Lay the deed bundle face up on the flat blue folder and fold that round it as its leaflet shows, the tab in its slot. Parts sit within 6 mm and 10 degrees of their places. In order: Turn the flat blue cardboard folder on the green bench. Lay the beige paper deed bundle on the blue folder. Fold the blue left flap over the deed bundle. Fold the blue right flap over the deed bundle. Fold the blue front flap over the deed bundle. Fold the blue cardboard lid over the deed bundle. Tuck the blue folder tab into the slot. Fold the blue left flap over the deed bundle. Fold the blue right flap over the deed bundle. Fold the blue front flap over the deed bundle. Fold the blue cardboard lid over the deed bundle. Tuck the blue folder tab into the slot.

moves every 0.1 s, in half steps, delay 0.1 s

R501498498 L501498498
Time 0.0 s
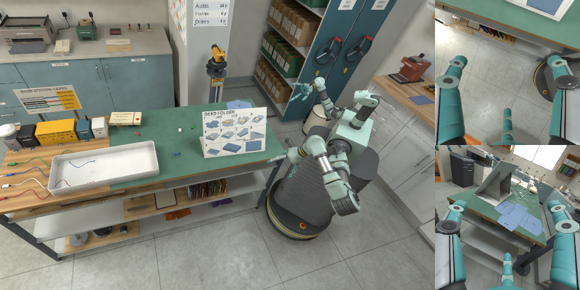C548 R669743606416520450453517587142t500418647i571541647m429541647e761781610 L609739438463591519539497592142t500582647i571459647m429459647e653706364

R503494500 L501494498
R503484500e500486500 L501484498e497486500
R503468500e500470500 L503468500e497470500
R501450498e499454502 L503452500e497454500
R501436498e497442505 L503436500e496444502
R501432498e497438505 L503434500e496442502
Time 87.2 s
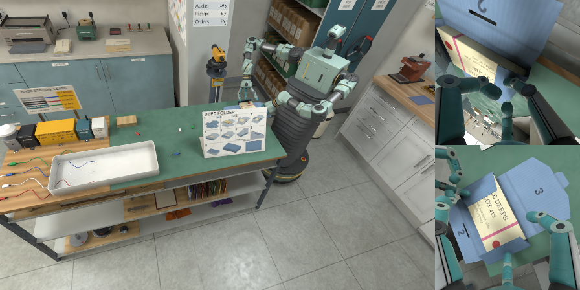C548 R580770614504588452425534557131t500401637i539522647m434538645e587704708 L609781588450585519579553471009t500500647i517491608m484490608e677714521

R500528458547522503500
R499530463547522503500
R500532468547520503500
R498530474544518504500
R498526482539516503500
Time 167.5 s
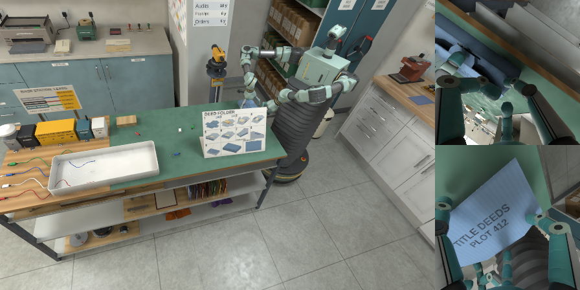C548 R590778617519595526571469563126t500401637i536524647m438536646e575702668 L613780589451586513584551479010t500500646i517490608m484490608e666687531

R518504488507474515500i511496497
R516504474500452514500i511496497
R507506466496442512500i507497499 Lt500515507
R501506464495444511500i499501501
R495504469494454508500i494503502
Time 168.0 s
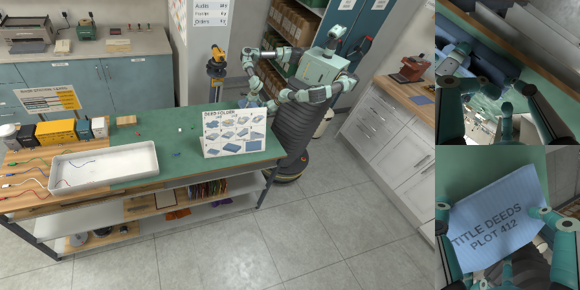C548 R592779613502595530555473579132t500400637i547519645m438536646e575700659 L613780589451586512584551479010t500500646i517490608m484490608e666687531

R493502475495464504500i491503502
R492502480496474499500i486503503m501499501
R493500485497482498500i483501502m502499501
Ri483498501m503498501
Ri487494499m504498501
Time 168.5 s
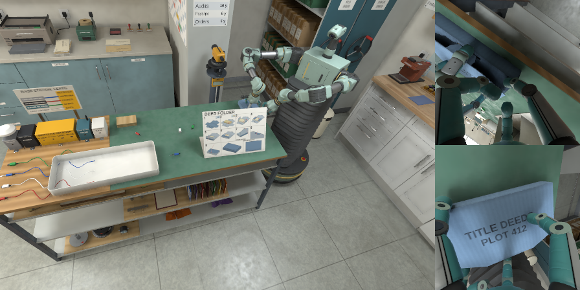C548 R590779609496596528540476588126t500401637i533526648m438536647e575699656 L613780589451586512584551479010t500500646i517490608m484490608e666687531

R501498498498498499500i496490497m504497501
R501500498i504488496m505497501
hold
Ri511504500m500500499
Ri507507502m498501499
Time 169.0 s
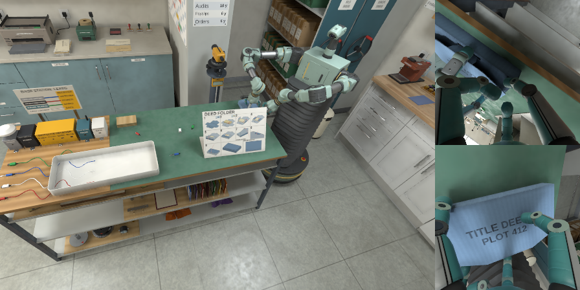C548 R590779609496596527540476589122t500401637i535515645m439535647e575699656 L613780589451586512584551479010t500500646i517490608m484490608e666687531

Ri504507502
Rm498500500
Rm500498501
Rm501497502 Lt500514507
hold
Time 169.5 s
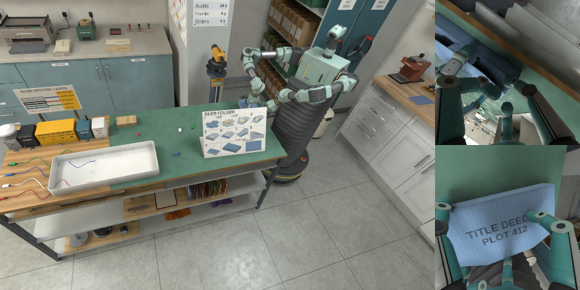C548 R590780609496596527540476589129t500401637i539522647m436536647e575699656 L613780589451586512584551479010t500500647i517490608m484490608e666687531

hold
R502498501500500497500
R502498501496500495500 Lt500515506
R500500503495502494500
R500500503496502495500
R502498501
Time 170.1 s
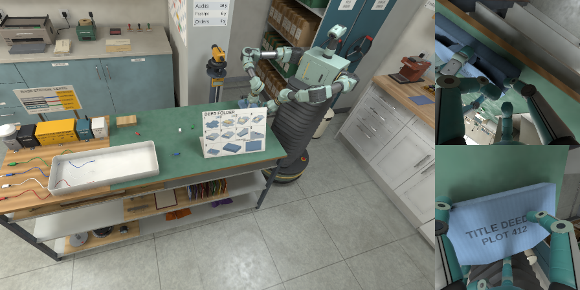C548 R589780609499597525540477589129t500401637i539522647m437536647e575699658 L613780589451586512584551479010t500499646i517490608m484490608e666687531

Rm503500499
Rm503501498 Lt500515507
Ri499501500m502502497
Ri499502500m504501498
Ri498502500m504499499
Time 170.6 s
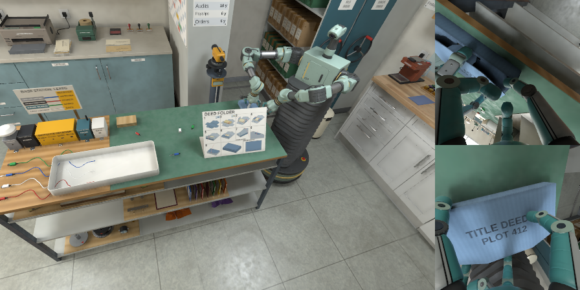C548 R589779609500597525540477589128t500401637i539522646m438537645e575699658 L613780589451586512584551479010t500499647i517490608m484490608e666687531

Rm504497502 Lt500516506
R501500498498496499500
R499500494498492499500
R500500493498490499500i500499500m499498502
R499500494497492498500i501497500m499498502
